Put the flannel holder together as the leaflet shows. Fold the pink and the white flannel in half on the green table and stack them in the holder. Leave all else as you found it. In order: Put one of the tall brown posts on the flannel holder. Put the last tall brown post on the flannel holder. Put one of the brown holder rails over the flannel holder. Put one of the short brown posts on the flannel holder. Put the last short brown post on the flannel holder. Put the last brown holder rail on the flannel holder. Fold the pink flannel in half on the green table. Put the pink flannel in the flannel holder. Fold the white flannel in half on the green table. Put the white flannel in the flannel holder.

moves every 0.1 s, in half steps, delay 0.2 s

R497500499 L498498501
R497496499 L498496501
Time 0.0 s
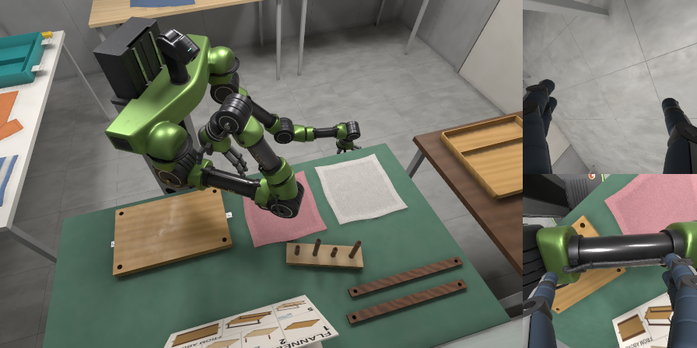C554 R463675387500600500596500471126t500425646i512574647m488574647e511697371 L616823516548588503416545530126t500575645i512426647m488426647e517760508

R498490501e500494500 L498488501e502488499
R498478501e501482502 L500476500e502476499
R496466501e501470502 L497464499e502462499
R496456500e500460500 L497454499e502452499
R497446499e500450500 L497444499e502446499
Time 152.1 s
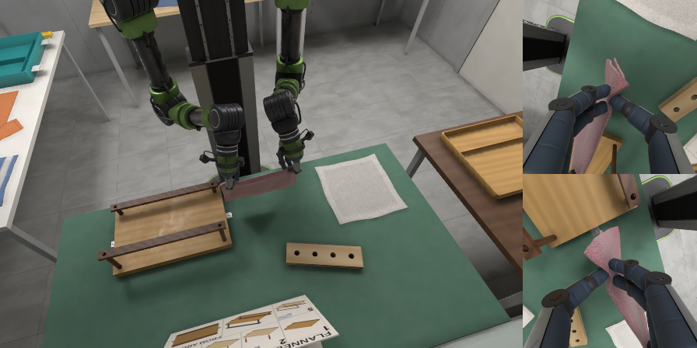C554 R467691385499599510508490599002t500489646i512507647m488510647e413670451 L513691397498599510552510415000t500508645i512493647m488492646e520670483

hold
hold
hold
L501500502
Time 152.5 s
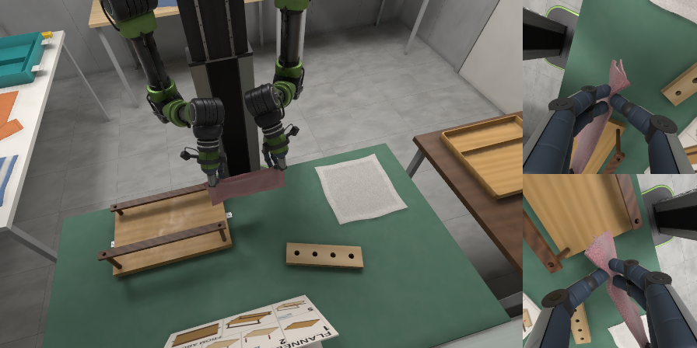C554 R457685383498600509506491599002t500489646i512507647m488509647e411670454 L504685395498600508554508416000t500508645i512493647m488492646e519670478

hold
hold
hold
hold
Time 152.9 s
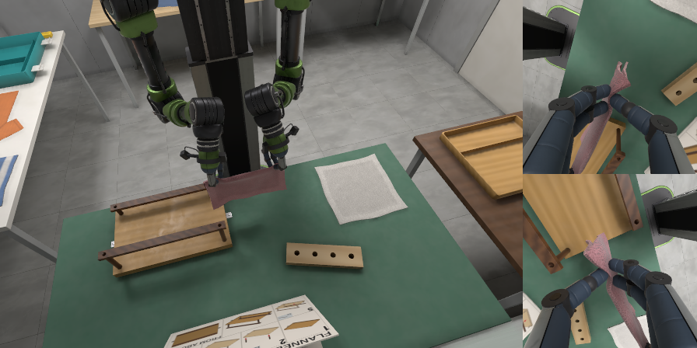C554 R457685383498600509506491599002t500489646i512507647m488509647e411670454 L504685395498600508554508416000t500508645i512493647m488492646e519670478

hold
hold
hold
hold
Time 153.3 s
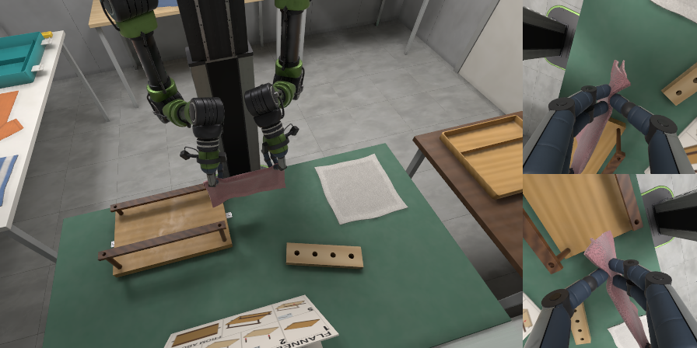C554 R457685383498600509506491599002t500489646i512507647m488509647e411670454 L504685395498600508554508416000t500508645i512493647m488492646e519670477

hold
hold
hold
hold
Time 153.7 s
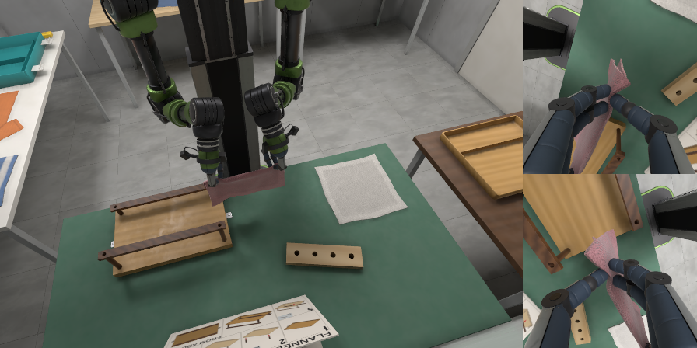C554 R457685383498600509506491599002t500489646i512507647m488509647e411670454 L504685395498600508554508416000t500508645i512493647m488492646e519670477

hold
hold
hold
hold
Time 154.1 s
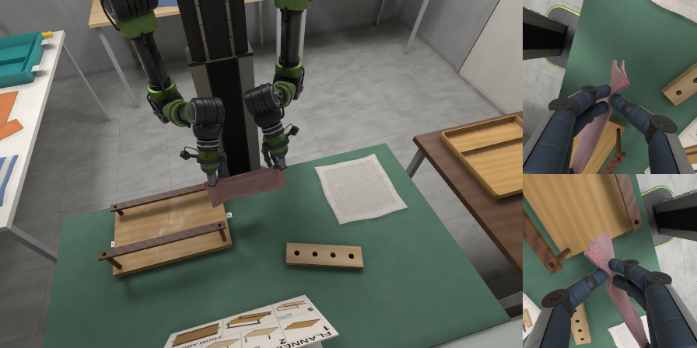C554 R457685383498600509506491599002t500489646i512507647m488509647e411670454 L504685395498600508554508416000t500508645i512493647m488492646e519670477

B499496500
B498488500
B496477500
B495465500
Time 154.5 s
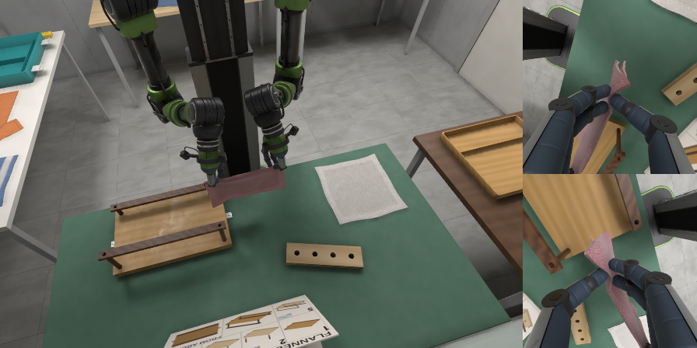C554 R457685383498600509506491599002t500489646i512507647m488509647e411670454 L504685395497600508554508416000t500508645i512493647m488492646e518670477

B493455499
R489502498 B491448499
B490443499
B490440499
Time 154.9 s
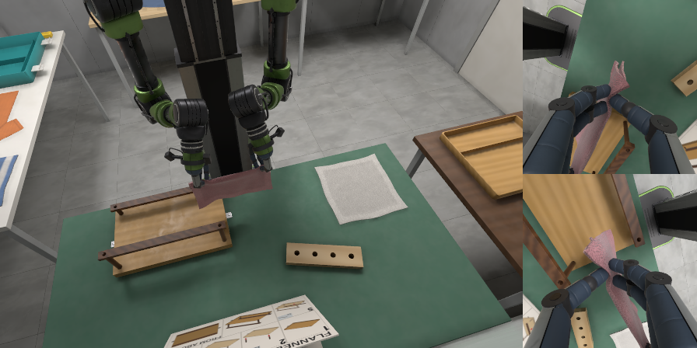C554 R443685382498600509506491599002t500489646i512507647m488509647e396670452 L490685394497600508554508416000t500508645i512493647m488492646e504670476

B490439499
B490440500
B491442500
B492446499
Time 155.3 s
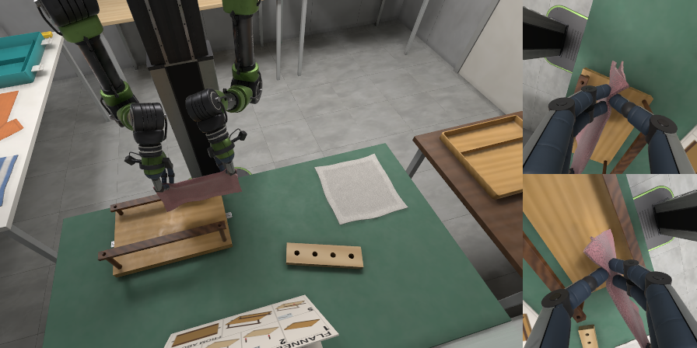C554 R415685379498600509506491599002t500489646i512507647m488509647e370670450 L462685391498600508553508416000t500508645i512493647m488492646e477670474

B492453499
B493462499
B495472500
B497482500
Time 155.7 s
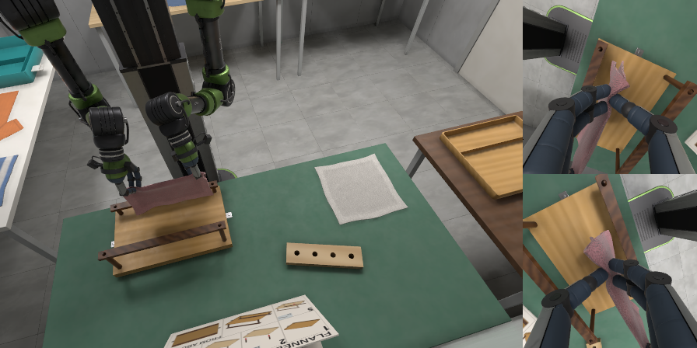C554 R390686377498600509506491599002t500489646i512507647m488509647e345670448 L437685389498600508553508416000t500508645i512493647m488492646e453670471

R510500503
hold
hold
hold
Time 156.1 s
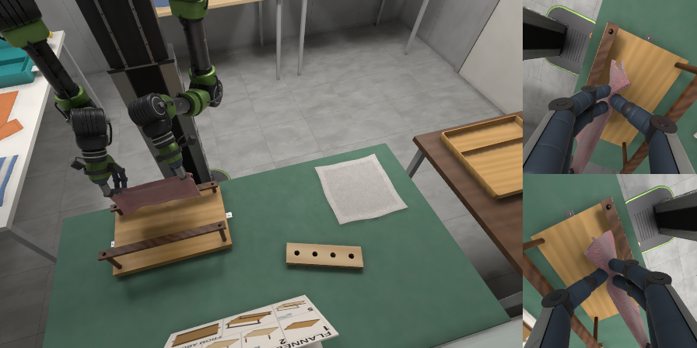C554 R382685376498600509506491599002t500489646i512507647m488509647e337670447 L428685388498600508553508416000t500508645i512493647m488492646e444670471

hold
hold
R496500501 L496498501
hold
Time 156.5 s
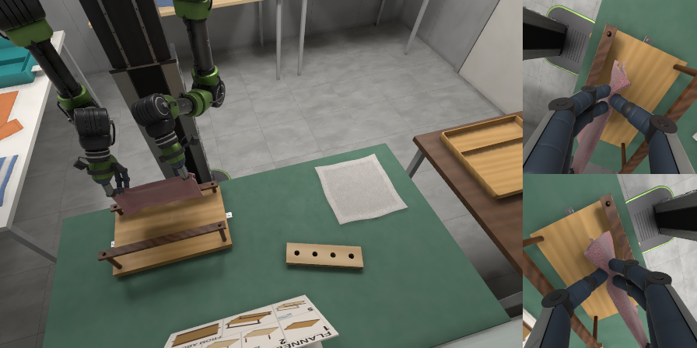C554 R383685376498600509506491599002t500489646i512507647m488509647e337670447 L430685388497600508553508416000t500508645i512493647m488492646e445670471

hold
hold
hold
hold
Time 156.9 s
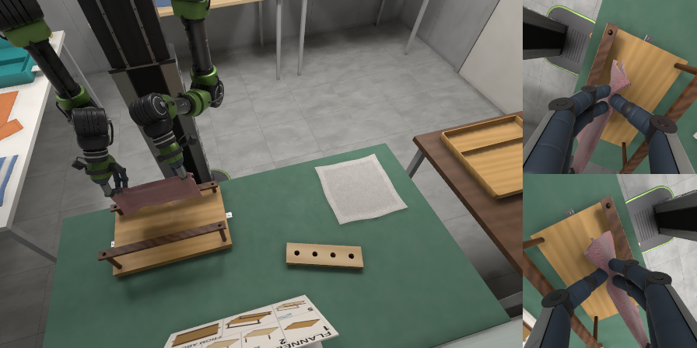C554 R382685376498600509506491599002t500489646i512507647m488509647e337670447 L429685388498600508553508416000t500508645i512493647m488492646e444670470

hold
hold
R501500502
hold
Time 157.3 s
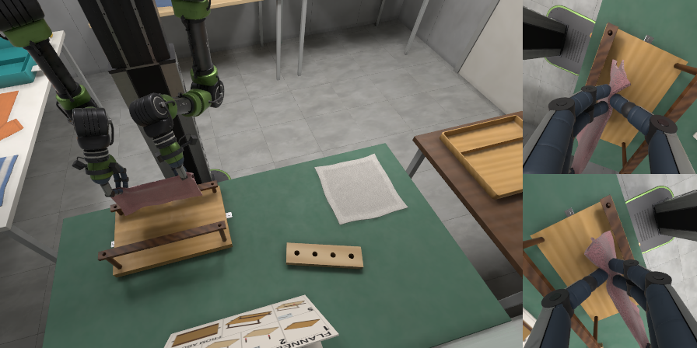C554 R383685376498600509506491599002t500489646i512507647m488509647e337670447 L429685388498600508553508416000t500508645i512493647m488492646e444670470

hold
R499522503 L500524504
R495546504 L498546505
R492566507498500501500 L495568508
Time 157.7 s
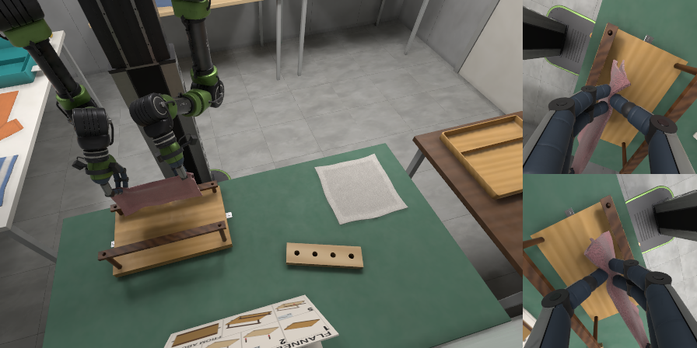C554 R383685376498600509506491599002t500489646i512507647m488509647e337670447 L429685388498600508553508416000t500508645i512493647m488492646e444670470

R491574510496500500500 L493576511497498499500
R495578508490500497500 L497580510492498497500
R499578503483500496500 L501578502485500495500
R506570483476500492500 L506570483476500494500
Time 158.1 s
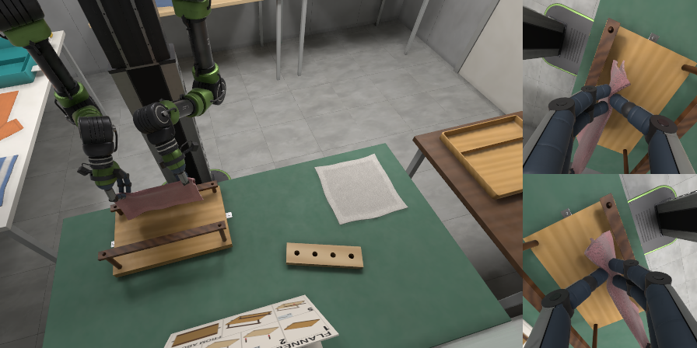C554 R381695377498600508506492599002t500489646i512507647m488509647e333669452 L428694389498600508553508416000t500508645i512493647m488492646e446670475

R511562462471500492500 L512562463469500492500
R514556448467500491500 L518556451467500491500
R517554442467500491500 L517554444467500491500
R517554442467500491500 L519554444467500491500
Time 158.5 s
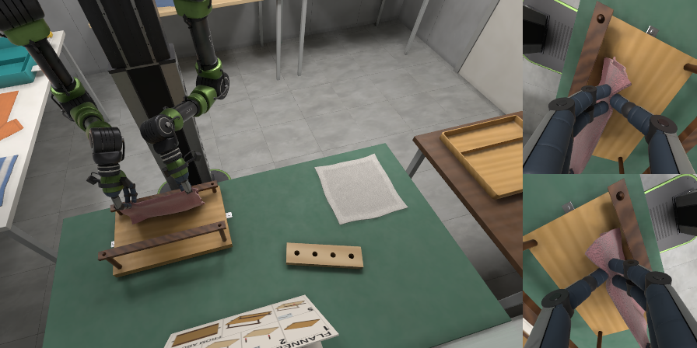C554 R382707374501600496506504600002t500489646i512507647m488509647e328668458 L429707386501600496554496416000t500509645i512493647m488492646e449669482

R516554445467500491500 L517554444469500490500
R516552447469498490500 L516554447469502490500
R515552449469498492500 L515552449471502492500
R515550454474500493500 L515550456474500493500
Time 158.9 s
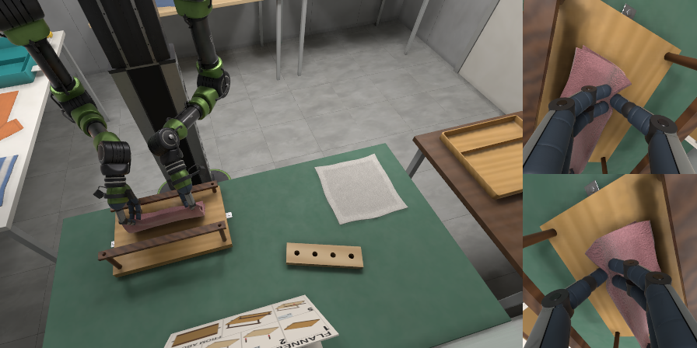C554 R385716363506597477507522597002t500489646i512507647m488509647e327668459 L432716375506597477553478418000t500509645i512493647m488492646e449669483

R512546459479500495500 L515548460479500495500
R512544463483500496500 L513546465481500496500
R510538469485500495500 L510540470485500495500
R506528483 L508528482490500497500
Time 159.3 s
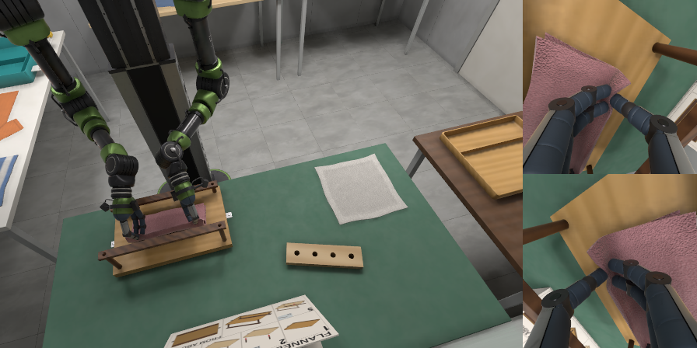C554 R387724354510592462508537593002t500489646i512507647m488509647e328668457 L434724366510592463552463423000t500509645i512493647m488492646e448669481

R503514492
hold
R501500502498498501500
R501500502
